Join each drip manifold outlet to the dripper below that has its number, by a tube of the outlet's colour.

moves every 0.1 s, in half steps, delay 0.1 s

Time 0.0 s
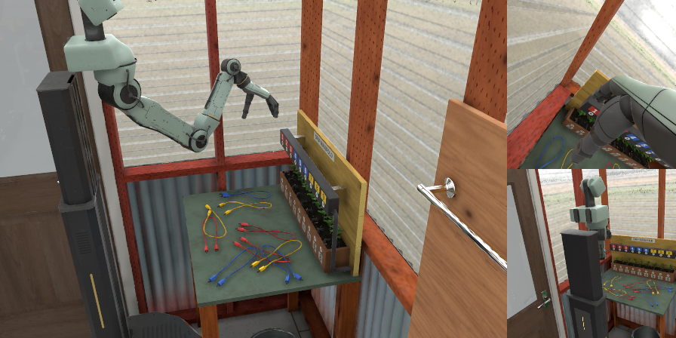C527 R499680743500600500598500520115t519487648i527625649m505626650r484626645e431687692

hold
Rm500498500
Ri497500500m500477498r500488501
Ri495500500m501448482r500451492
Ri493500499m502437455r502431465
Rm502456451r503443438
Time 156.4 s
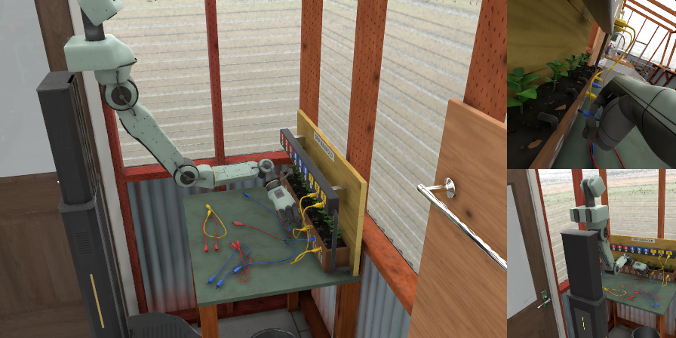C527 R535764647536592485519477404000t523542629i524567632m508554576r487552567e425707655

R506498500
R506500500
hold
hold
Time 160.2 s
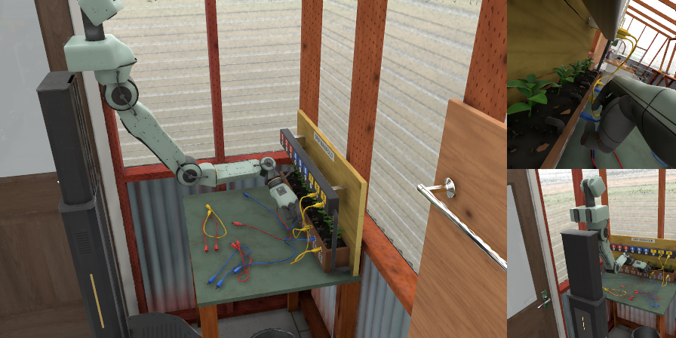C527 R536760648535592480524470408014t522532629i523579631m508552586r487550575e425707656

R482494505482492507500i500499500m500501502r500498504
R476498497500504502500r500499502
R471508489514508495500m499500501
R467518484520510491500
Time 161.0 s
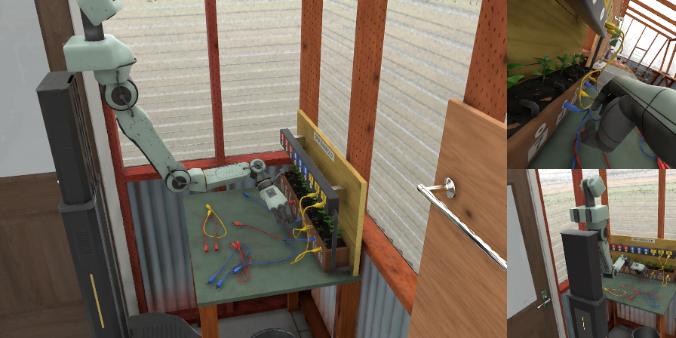C527 R527762646536592483521475406012t522535629i523578631m508553590r487548579e416711652

R500502500504502500500
hold
hold
hold
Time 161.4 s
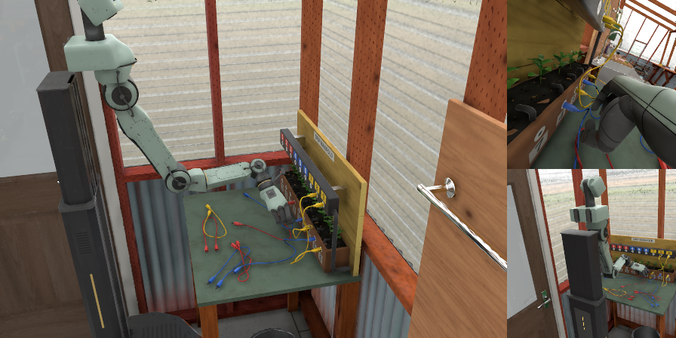C527 R527763646536592486519478404012t522535629i523578631m508553590r487548579e416711652

hold
R500494500
R500480500e500482500
R500466500e500464500
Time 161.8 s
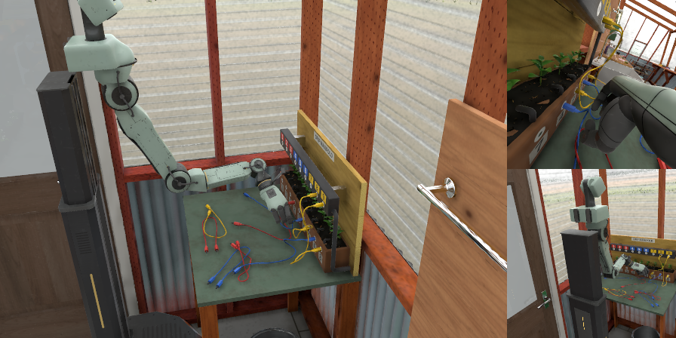C527 R527761646536592486519478404012t522535629i523578631m508553590r487548579e416710652

R500456500e500456500
R498458500e500458500
R500466500e500460500
R500482500e500474500
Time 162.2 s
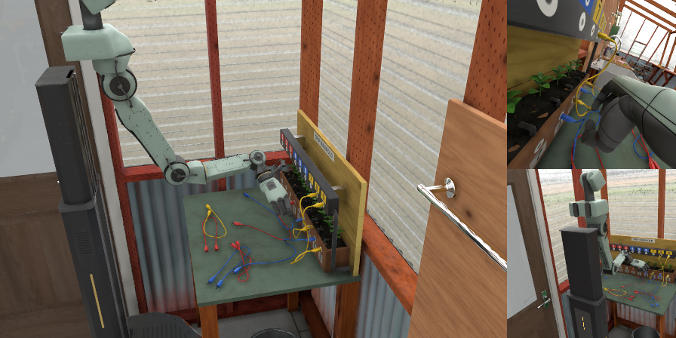C527 R527752646536592486519478404012t522535629i523578631m508553590r487548579e416703652

hold
hold
R500498500
hold
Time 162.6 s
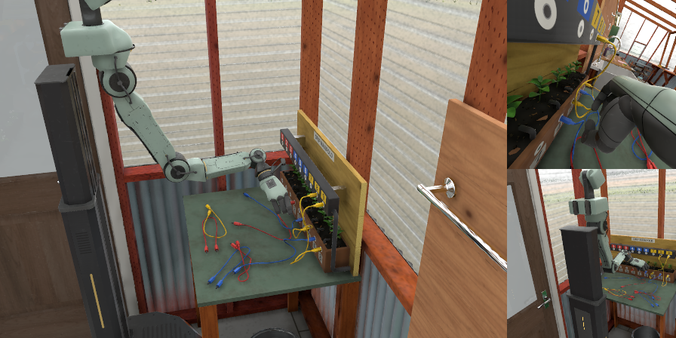C527 R527751646536592486519478404012t522535629i523578631m508553590r487548579e416699652

hold
R498500498498496504500
R496500494497492512500
R492498490497486524500
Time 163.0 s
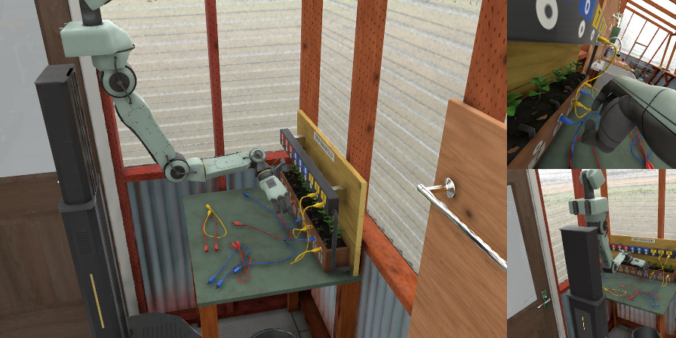C527 R526751645534593486522477405012t522535629i523578631m508553590r487548579e416700652

R489498485496478534500
R483500481496470540500
R481500481494464546500
R479500483494460548500
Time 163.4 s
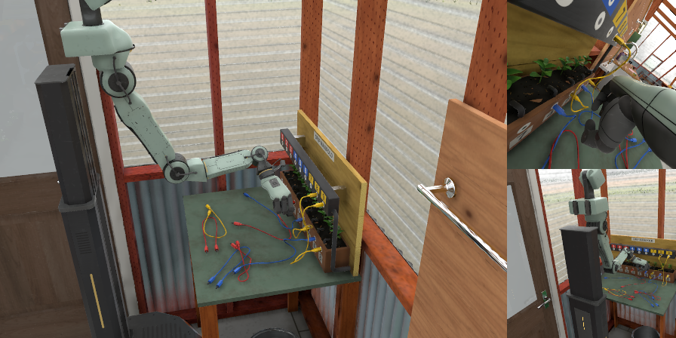C527 R522751642506599486549485414012t522535629i523578631m508553590r487548579e417700649

R479500485496456548500
R479498485498454548500
R477498485498452546500
R479498485498450544500
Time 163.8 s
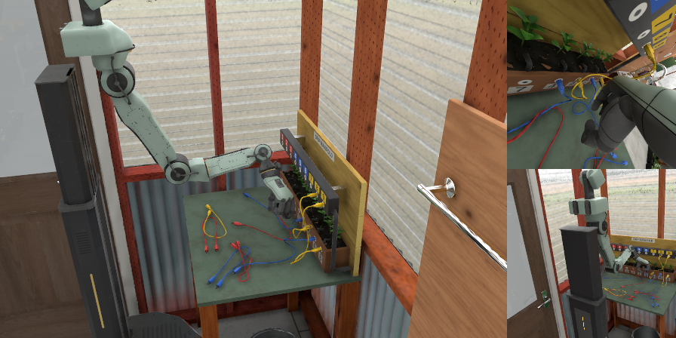C527 R515751638476595481577506437012t522535629i523578631m508553590r487548579e419699647

R479498485498450542500
R479500485500448540500
R477502485502446540500
R477502485502446538500
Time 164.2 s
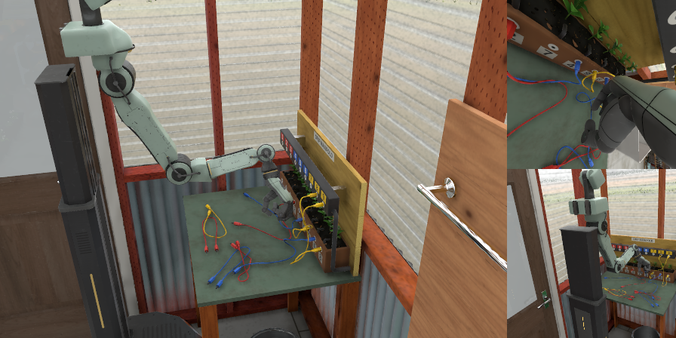C527 R510751635460586469589530466012t522535629i523578631m508553590r487548579e421698645

R477502483504446538500
R477504481506444536500
R477504481506444534500
R477506479506444534500
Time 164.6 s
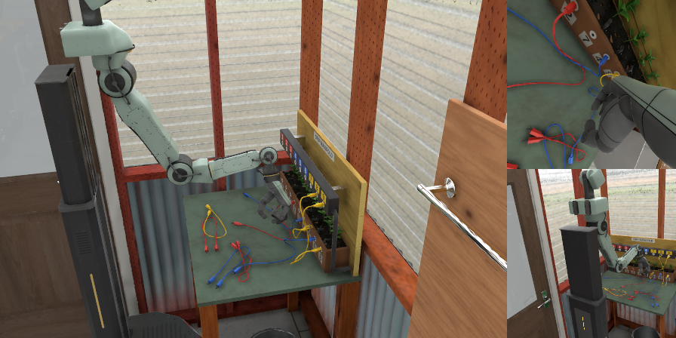C527 R505751630454575453583555506012t522535629i523578631m508553590r487548579e423698643

R477508479508444532500
R475510477510444533500
R473512475512444533500
R473512473517444529500
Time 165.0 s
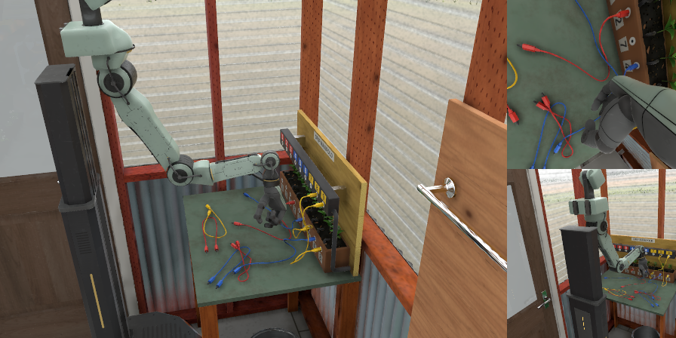C527 R499753624461567437552573545012t522535629i523578631m508553590r487548579e424697639

R473514471519444529500
R472518467521444527500
R474518465523444527500
R474520461527444525500
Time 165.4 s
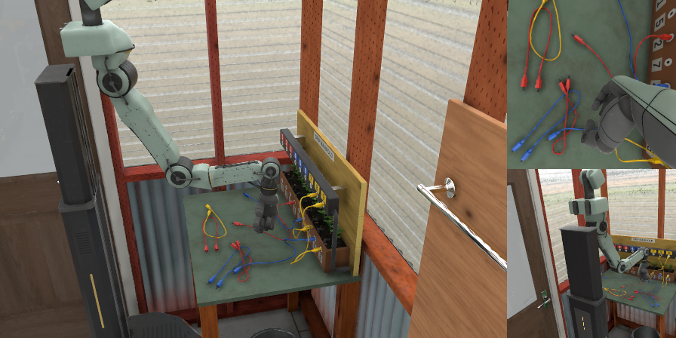C527 R493757617475571434510570571012t522535629i523578631m508553590r487548579e424697635

R476522457531446523500
R476524453535448522500
R476524449539450518500
R477524443543454514500
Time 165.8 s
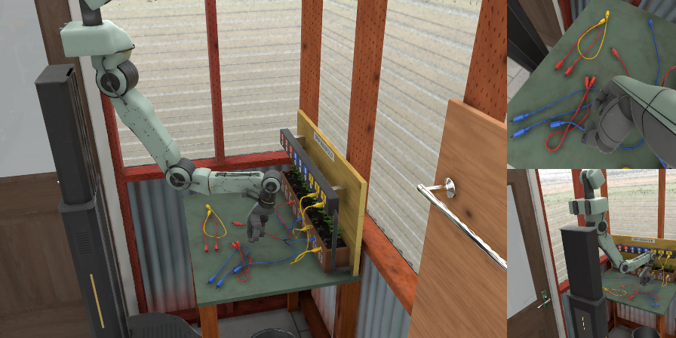C527 R489762608486582445473551582012t522535629i523578631m508553590r487548579e425696631

R477526437547458512500
R477524435548466510500
R477520441542476508500
R478516451536484506500
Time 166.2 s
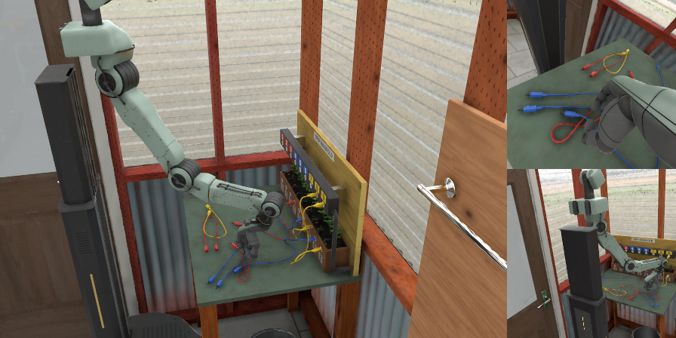C527 R484769594491597478444514582012t522535629i523578631m508553590r487548579e433689616

R482514465526490503500
R485510479516496503500
R490506492508498502500
R496504498
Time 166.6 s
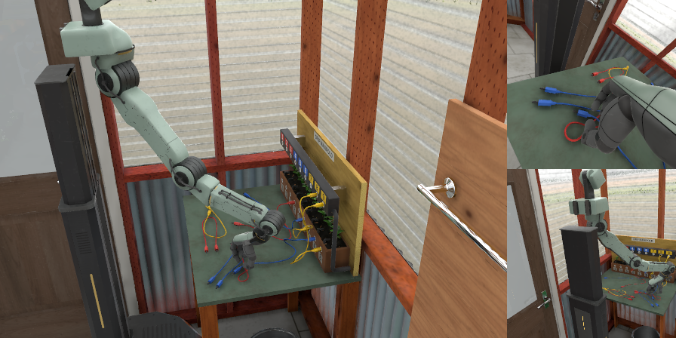C527 R480771590489599492440500580012t522535629i523578631m508553590r487548579e437684608

hold
hold
hold
R494508506
R490516510
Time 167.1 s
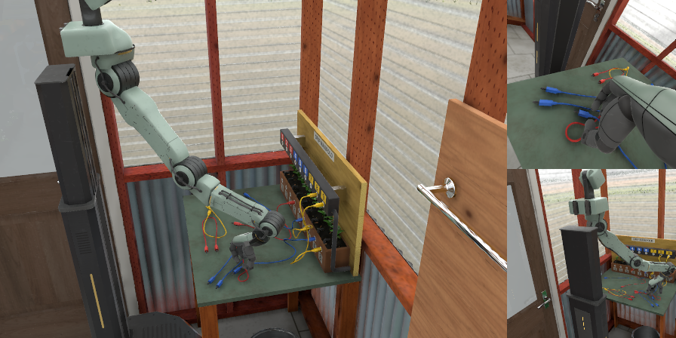C527 R480772590489599492440500580012t522535629i523578631m508553590r487548579e437684608

R487522511500498500500
R488526509
R492528506
R498526504
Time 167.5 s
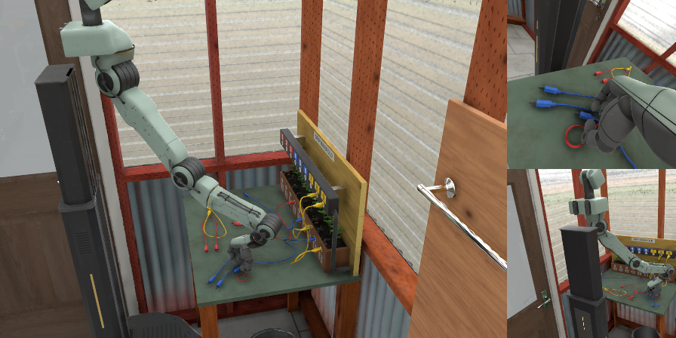C527 R477777592489599492440500580012t522535629i523578631m508553590r487548579e436685609

R500518502
R500512500
hold
R500506500
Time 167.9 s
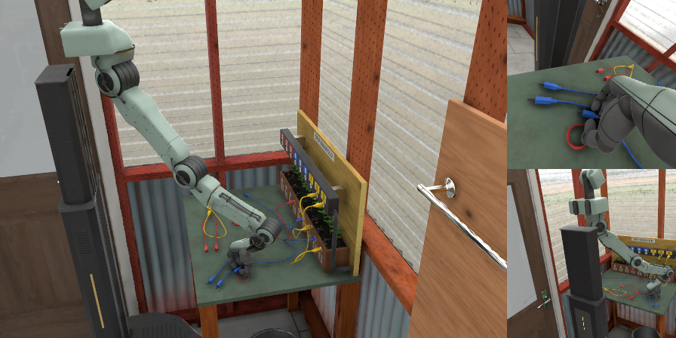C527 R477780592489599491439500580011t522535628i523578630m508553590r487548579e439683608

R500508500t501499500
hold
hold
R498502500t500501501i499500501
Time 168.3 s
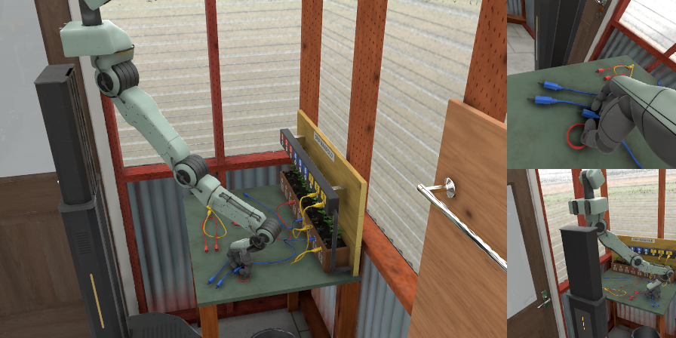C527 R477780592489599492439500580012t522535628i524578630m508553590r487548579e439682608

R498498500t500504501
R498498500i500501500
Rt500504500
R498498502
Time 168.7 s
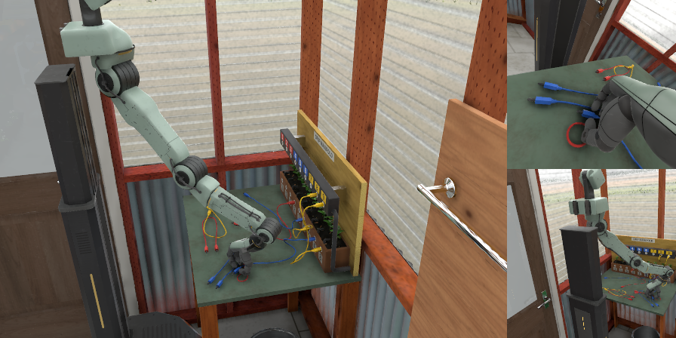C527 R477780592489599492439500580009t522538629i523578630m508553590r487548579e437684609

hold
R500498500t500501500
hold
R500496500t500501500
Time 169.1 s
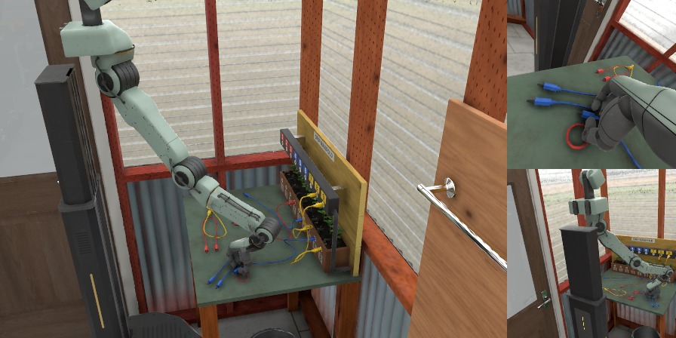C527 R477780592489599491440500580007t522540629i523579630m508553590r487548579e437684609

R500494500t500501500
R500490502
R500486502t500502500
R500482500
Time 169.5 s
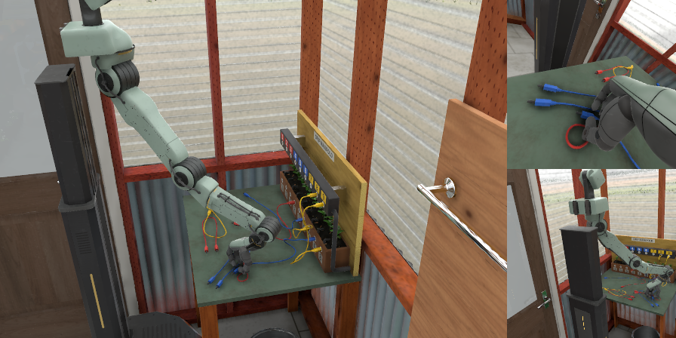C527 R477778592489599491440500580006t522541629i523579630m508553590r487548579e436685609

R500480500t500502500
R498486500
R498494500t500502500
R500496500
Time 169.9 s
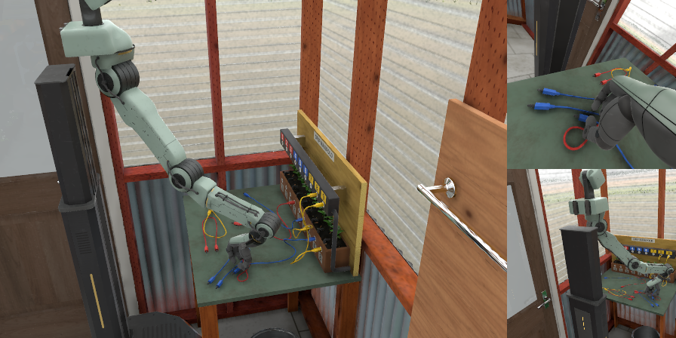C527 R477775592489599491439500580004t522543629i523579630m508553590r487548579e433687611

hold
Rt500502499
hold
Rt500502500
hold
R502502500t500489500i500499500
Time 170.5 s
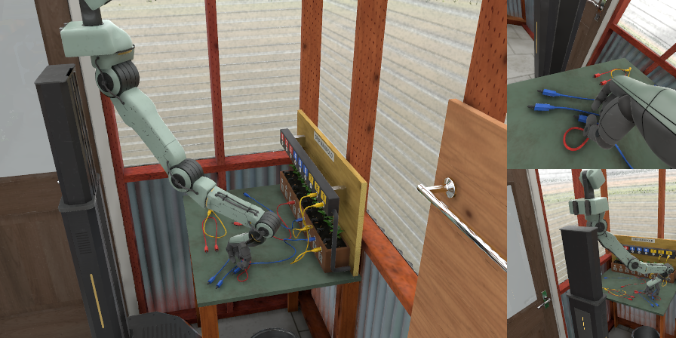C527 R477774592489599491440500580001t523546629i523579630m508553590r487548579e433687611

R502508500
R502514498
R502518498
R502520500
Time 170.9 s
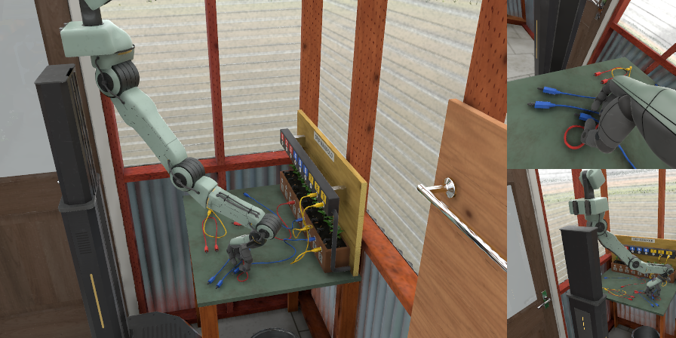C527 R477777592489599492440500580011t523535628i523578630m508553590r487548579e436685610

R502520500
R500516500
R500510500
R500506500
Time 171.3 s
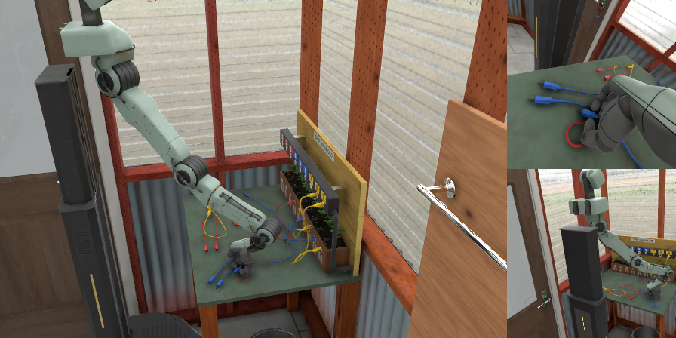C527 R477780592489599492440500580012t523535628i523578630m508553590r487548579e439683608

R498506500
hold
R500506500i500500501
Rt499500501
hold
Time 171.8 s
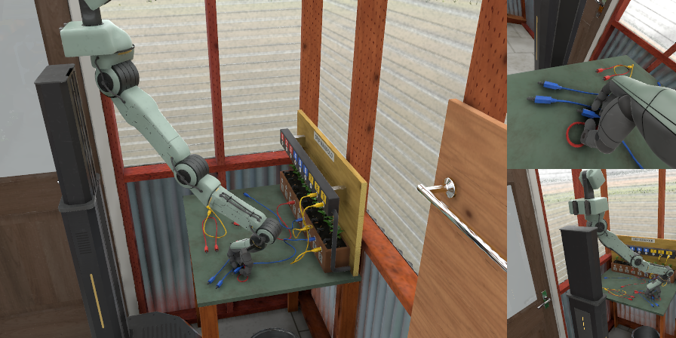C527 R477780592489599492439500580012t523535628i524578630m508553590r487548579e439682608

hold
R498502502t500502501i500497501
R496498502t499504501i500496501
R496498502t500504500i501495500
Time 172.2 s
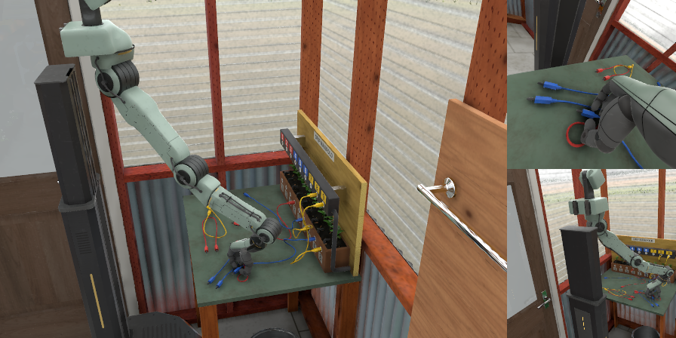C527 R477780592489599492440500580009t522536629i523576631m508553590r487548579e438684609

Rt500503500i501494500
R498498500i500494500
Rt500502500i500495500
Ri501494500
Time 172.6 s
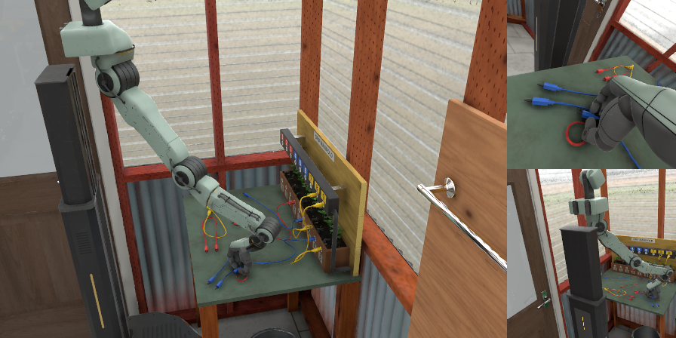C527 R477780592489599491440500580002t522540629i524570631m508553590r487548579e437684609

Rt500503500i500499500
R500496502t500505498i501494497m500500498r500500499
R500494502t501506497i501493496m500500497r500501497
R500490500t501506496m500500496r500500497
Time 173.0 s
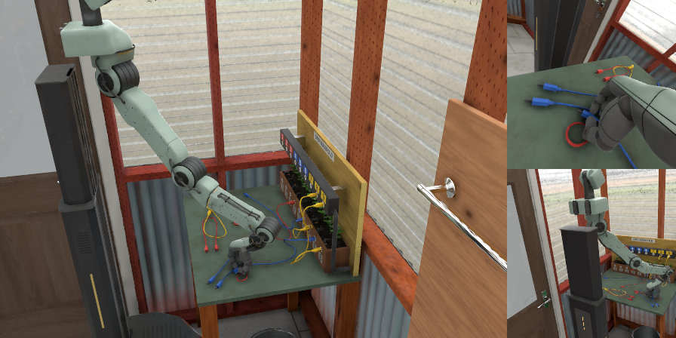C527 R477779593489599491440500580000t523541629i524567631m508553588r487549578e436685609

R500484500t501507497i502492496m500500497r500500497
R500480500t500508497m500500497r500500498
R500480500t500508496i501491495r500501498
R498486500
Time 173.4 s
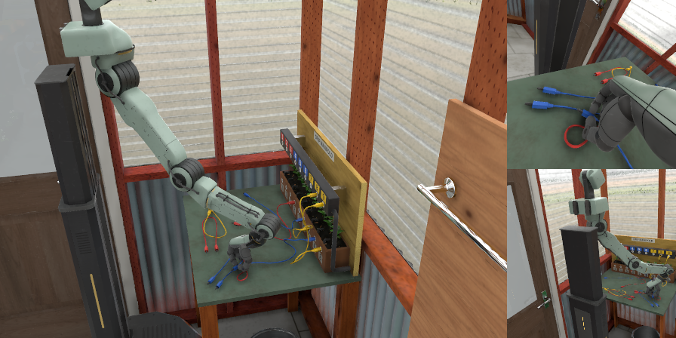C527 R477775592489599491439500580000t523541629i525567631m508553584r487549575e434687610

R498494500t501509496i502490495m500500499
hold
Rt501510495i502489494m500500499r500500499
R502500500
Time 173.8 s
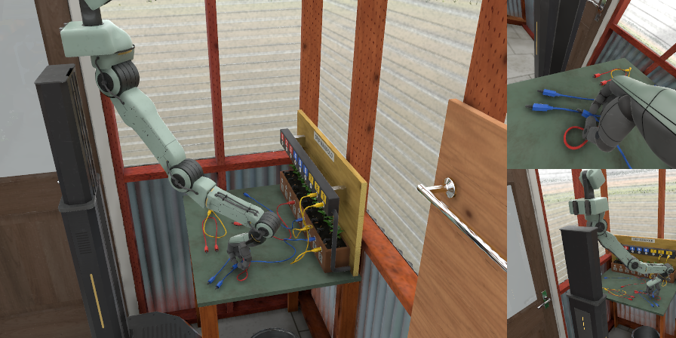C527 R477774592489599492440500580000t523541629i525567631m508553583r487550574e433687611

Rt501512494i502488493m500500499r500500499
R502498502498502500500
R510490504494506498500
R520480509490512494500t501513493i503487492m500500499r500500499
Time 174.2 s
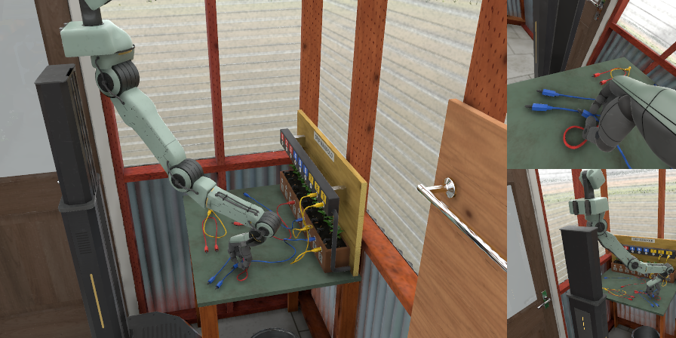C527 R478773593490599490441502581000t523541629i524567631m508553582r487550573e433688611

R527472521482522493500
R530470535472532495500t501514493i502486491m500500498r500501499
R532462548466540498500
R531456556464546500500t502516492i499485490r500500499
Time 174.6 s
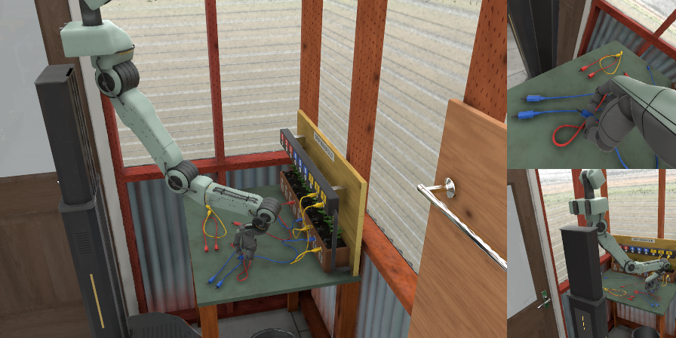C527 R484766599489596473461521590000t522542629i529566631m508553580r487550572e428693619

R531454558462550500500
R528456553464552500500t503517491i500484489m500500499r500500499
R528456549464552500500
R530456545464552498500
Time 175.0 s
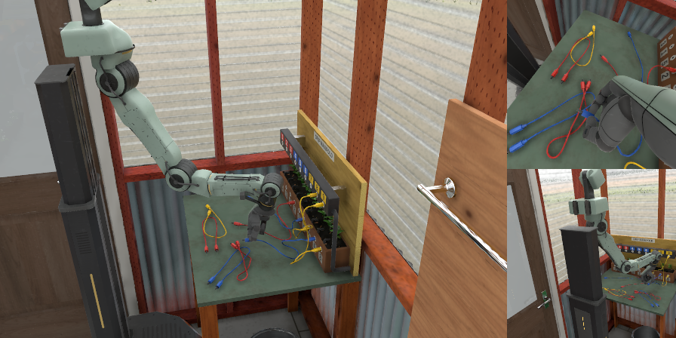C527 R490757609476586455492544589000t522542629i526566632m508553580r487550571e427695625

R532456542466554494500t503518490i502482488r500501499
R532456540468554491500
R532460536471554487500t503519489i502481487m500501499r500500499
R531462531473554483500
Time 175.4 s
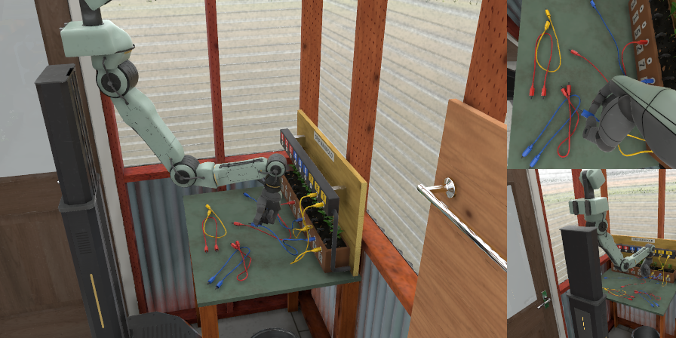C527 R497745619458574448534566567000t522542629i526566632m508553579r487551570e430694633

R531464527475556481500t504520488i503481486m500500499r500500499
R531468527479556479500
R531470525483554475500t504521488i503480486m500500499
R531472523485554473500t504522487i504479485r500500499
